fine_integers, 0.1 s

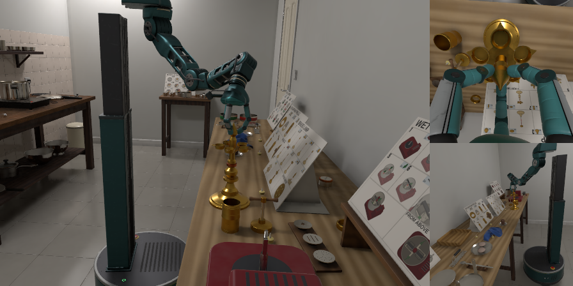R 378 -465 280, 0 -1 -100, 58 82 0, 23, tips 0 -21 151, 16 9 150, -17 10 151. Base. Camera 194 -1569 535, 10 96 -26, 99 -10 4
37797,-46484,27959,9508,29897,-70,2302,0,-2102,15149,1642,948,15017,-1685,973,15132,0,0,0

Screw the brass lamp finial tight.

37706,-46446,28043,16039,27075,-50,784,0,-215,14257,-336,-239,13824,610,-324,13738,-26,1,1
